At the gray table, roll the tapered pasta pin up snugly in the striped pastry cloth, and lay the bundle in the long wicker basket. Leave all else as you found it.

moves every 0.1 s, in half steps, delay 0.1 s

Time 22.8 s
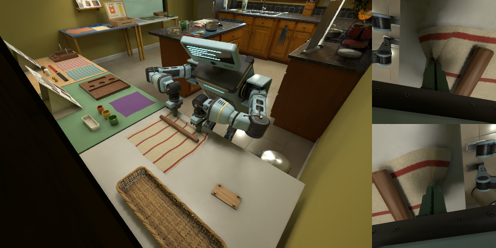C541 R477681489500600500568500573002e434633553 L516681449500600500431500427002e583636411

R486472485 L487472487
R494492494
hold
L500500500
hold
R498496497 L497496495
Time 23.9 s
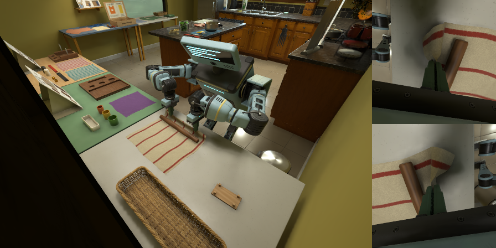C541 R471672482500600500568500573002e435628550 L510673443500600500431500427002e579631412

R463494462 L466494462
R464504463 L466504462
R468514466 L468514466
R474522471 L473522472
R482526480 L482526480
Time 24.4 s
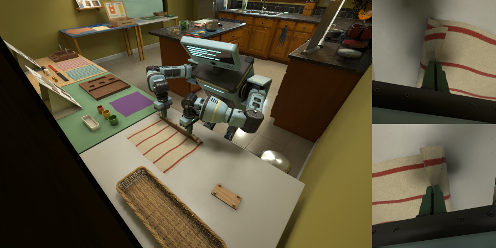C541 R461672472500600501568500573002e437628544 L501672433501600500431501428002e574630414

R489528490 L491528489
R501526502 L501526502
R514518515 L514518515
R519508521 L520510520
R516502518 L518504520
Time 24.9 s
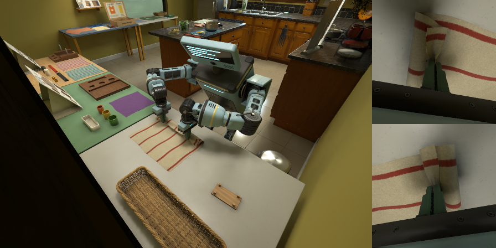C541 R460678470500600500568500573002e437632544 L500678432500600500431500427002e574634414

R508500509500500500513 L508502509500498500513
R499500498 L499500498
R492498491500500500518 L492498491500500500521
R491498489 L491496489
R492490491498500501505 L492490491498500501505
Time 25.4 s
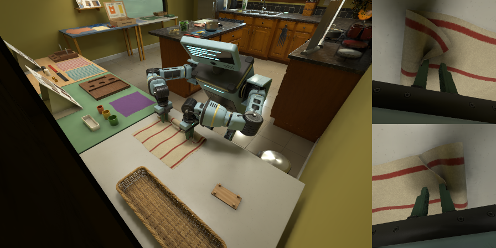C541 R461678472500600500568500573029e437632545 L501679433500600500432500427029e575634414

R493476493495500503500e501478502 L493476493496500505500
R494460494489500509508e498472508 L494460494489500509508e509472499
R495448496484500515500e497472514 L494448494484500515500e515464497
R498452497478500521510e496474519 L496454498478500521511
R502468499470500527500e492478529 L501470502472500527500
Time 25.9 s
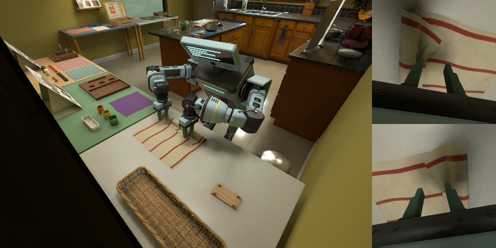C541 R459670470493599492568511573042e437627546 L499671431493599492432490428042e576629414

R507480503466500532511 L503480505466500532510
R506484506464500533500 L505484508464500533500
R506484506464500533510 L505484508464500533511
R509484506465500535500 L504484507464500533500
R509482506465500535511 L505482508464500533510
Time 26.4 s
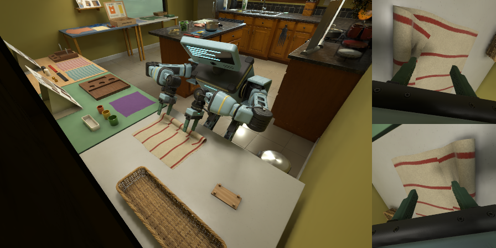C541 R460664471465586462558552563073e434623554 L500664433465586462441449438074e584626412

R509482506464500533500 L508482509464500533500
R509480506464500533510 L507482510464500533511
R510480508464500533500e502500492 L507480510464500533500e494500502
R511478510463500536511 L507480510462500534510e486498504
R511476510463500536500 L509478511463500536500
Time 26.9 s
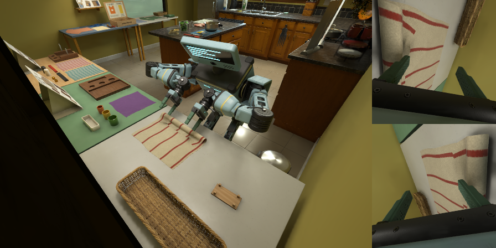C541 R463659473442553438536585539094e434624554 L502659435442553438463415462095e584626411

R511480510469500530505 L508480512469500530505
R509486506475500524500 L507484510476500522500
R504490502483500514500 L504488507484500515500
R503496501
hold
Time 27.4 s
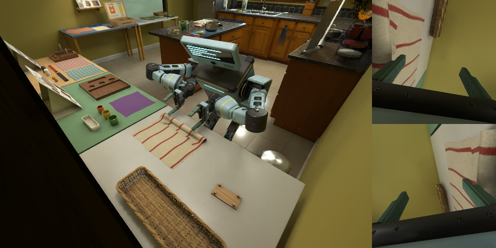C541 R466654475433519428514598514110e435626550 L504654438433520429486402486110e580628412

hold
hold
R499524498 L499526498
R494546494 L493546493
R470536469e497514502 L470534469e507512496
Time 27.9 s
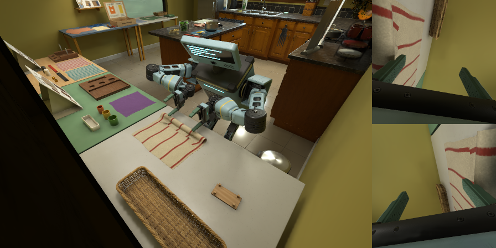C541 R466657475433519428513598514110e435628549 L504658438433519428487402486110e580629412

R447512444e496496512 L447514444e514494496
R434514431503500501500e494498513 L435518430e511498498
R433518429e498502504 L433520429e506504498
R434520431e499506498 L435522430e500508500
R440520437e501508494 L443518437e496506500
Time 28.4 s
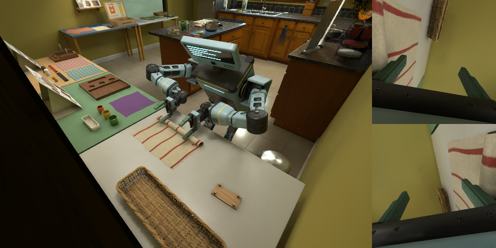C541 R451659459433518428513598513107e435628551 L489660422433519428488402486107e581630412

R462516460 L467496464e500492500
R487512487 L498472497
L521468522
L534478538
L539490542
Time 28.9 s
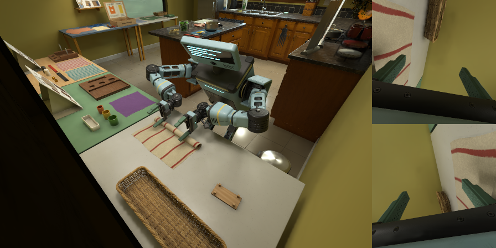C541 R444661452433519428513598514108e435629550 L486656419433519428486402486110e582628412

R501506502 L537500538e502498499
R505486504 L524520525e494506502
R509468511 L509536511e493516500
R522466524 L502526503
R536480537
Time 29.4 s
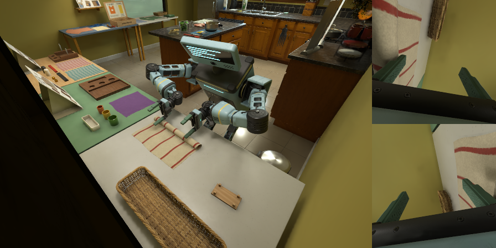C541 R446657454433519428513598514110e435627551 L493659426433518428488402487107e582629412

R540490543e499494506
R536500541e499494503
R524520525e501506494
R506538506 L495512496
R474528471 L472512471
